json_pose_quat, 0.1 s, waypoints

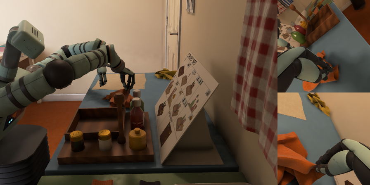R 641 128 92, 0 0 -100, 82 57 0, 0, tips 11 33 105, 18 42 105, 4 42 105. L 505 248 72, -1 0 -100, -33 94 0, 0, tips 12 -43 100, 22 -41 105, 4 -34 100. Base. Camera 693 -913 482, 0 93 -37, 100 -1 -2
{"right": {"position": [0.641, 0.128, 0.092], "rotation": [0.000, -0.464, -0.886, 0.002], "gripper": 0.000, "thumb": [0.011, 0.033, 0.105], "index": [0.018, 0.042, 0.105], "middle": [0.004, 0.042, 0.105]}, "left": {"position": [0.505, 0.248, 0.072], "rotation": [0.004, 0.169, -0.986, 0.000], "gripper": 0.000, "thumb": [0.012, -0.043, 0.100], "index": [0.022, -0.041, 0.105], "middle": [0.004, -0.034, 0.100]}, "base": [0.000, 0.000, 0.000]}

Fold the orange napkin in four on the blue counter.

{"right": {"position": [0.641, 0.126, 0.094], "rotation": [0.000, -0.461, -0.888, 0.001], "thumb": [0.015, 0.056, 0.095], "index": [0.016, 0.027, 0.099], "middle": [0.004, 0.035, 0.102]}, "left": {"thumb": [0.007, -0.036, 0.102], "index": [0.023, -0.044, 0.106], "middle": [0.002, -0.042, 0.106]}}
